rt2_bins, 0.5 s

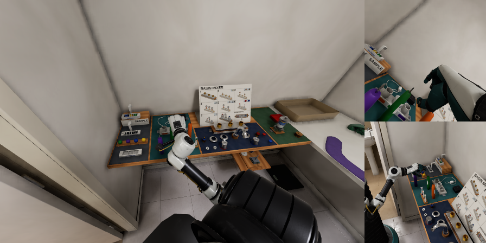R 461 -390 189, 57 -46 -68, 65 -27 71, 27, tips 15 17 124, 15 75 125, 7 44 74, -10 41 66, -21 39 59. Base. Head -44 39. Camera 62 -64 636, 55 -54 -64, -69 -72 1

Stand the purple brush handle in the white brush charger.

0 123 148 126 191 135 98 185 128 128 128 128 128 128 128 128 128 128 128 128 128 128 128 128 128 128 128 128
